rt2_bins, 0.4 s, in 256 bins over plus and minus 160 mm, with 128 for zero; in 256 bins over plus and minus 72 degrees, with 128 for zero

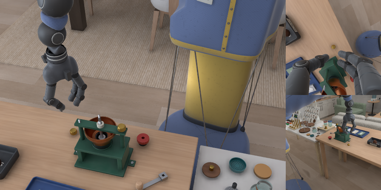R 691 -341 160, -1 0 -100, -92 38 1, 25, tips 0 -24 176, 15 23 178, -15 23 179. Camera 1332 227 925, -68 -31 -67, -41 91 0

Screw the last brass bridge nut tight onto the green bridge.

0 127 124 83 128 128 130 213 128 128 128 128 128 128 128 128 128
